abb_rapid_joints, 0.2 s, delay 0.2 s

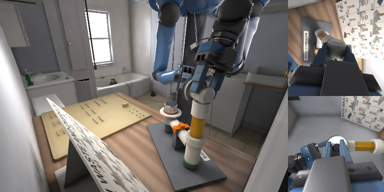R joints -17 -22 132 -70 -37 144, 495 -219 1127, 95 -29 9, 4 -17 -98, 22. L joints -38 44 86 5 -104 56, 578 -193 1132, 30 -34 -89, 21 -89 41, 46. Torso joints 720. Base. Camera 925 -356 1268, -92 0 -39, 1 100 -1
T_ROB_R: MoveAbsJ [-17.1,-21.6,131.7,-70.3,-36.6,143.5], vmax, fine, tool0;
T_ROB_R: g_MoveTo 22.3;
T_ROB_L: MoveAbsJ [-37.7,44.5,86.5,5.0,-104.3,55.9], vmax, fine, tool0;
T_ROB_L: g_MoveTo 46.3;
Set_torso [720.5];
Set_base [0.0,0.0,0.0];

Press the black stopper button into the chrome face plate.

T_ROB_R: MoveAbsJ [-17.1,-21.3,131.3,-70.6,-36.5,144.4], vmax, fine, tool0;
T_ROB_R: g_MoveTo 32.3;
T_ROB_L: MoveAbsJ [-37.5,44.6,86.3,5.1,-104.3,55.8], vmax, fine, tool0;
T_ROB_L: g_MoveTo 64.3;
Set_base [-0.1,0.0,0.0];
